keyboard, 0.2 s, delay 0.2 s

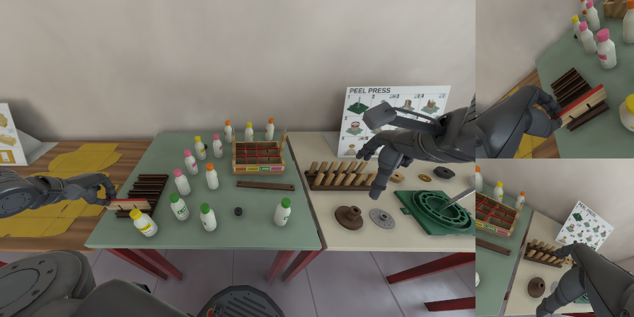R 288 273 235, 0 100 0, 35 0 94, 96, tips 15 -12 123, 24 105 124, 6 106 125, -10 40 66, -21 39 59. L -408 422 267, 0 100 0, -2 0 -100, 0, tips 15 -38 124, 23 -54 125, 7 -53 125, -9 -40 60, -21 -40 55. Base. Camera 514, -1 69 72, 100 2 0

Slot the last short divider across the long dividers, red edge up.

R> r1 thumb 0 1 0 index 1 -3 1 middle 0 -2 0 L> x1 ring -1 -1 0 little 0 -1 -1
